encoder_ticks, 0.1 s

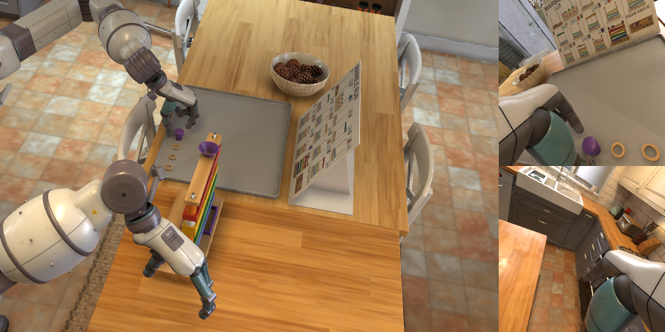R joints 143 66 -73 87 67 -98 43, 777 -553 288, 0 0 -100, 87 -50 0, 119, tips 21 -14 152, 30 130 154, 6 130 155. L joints 140 61 -96 124 63 -90 87, 701 261 51, 0 0 -100, -91 -41 0, 25, tips 22 -27 153, 22 -89 155, 9 -55 93. Torso joints 286. Base. Camera 816 -1384 1345, 6 75 -65, 99 3 12
3676,2793,1215,3035,2809,938,2542,119,21,-14,152,30,130,154,6,130,155,3646,2737,958,3458,2765,1026,3034,25,22,-27,153,22,-89,155,9,-55,93,286,0,0,2048

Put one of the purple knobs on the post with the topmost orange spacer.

3675,2794,1215,3035,2810,938,2542,119,21,-14,152,30,130,154,6,130,155,3632,2736,951,3461,2747,1036,3044,25,22,-26,153,22,-89,155,9,-55,92,287,0,0,2048
